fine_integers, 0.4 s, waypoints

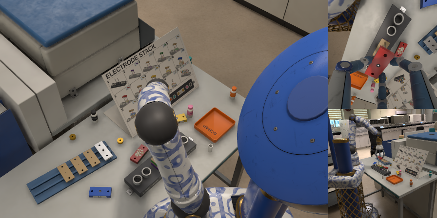R 127 -308 1025, -2 -1 -100, 66 -75 -1, 43, tips 0 -34 146, 23 14 146, -24 13 146. Base. Camera 173 466 2111, -5 -64 -77, -100 8 0
12662,-30836,102488,-29357,-11095,381,4297,0,-3401,14638,2261,1399,14571,-2439,1347,14615,0,0,0

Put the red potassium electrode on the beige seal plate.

12787,-30734,101947,-29349,-11103,384,2792,0,-2754,14474,2003,879,14452,-2412,917,14531,15,22,4
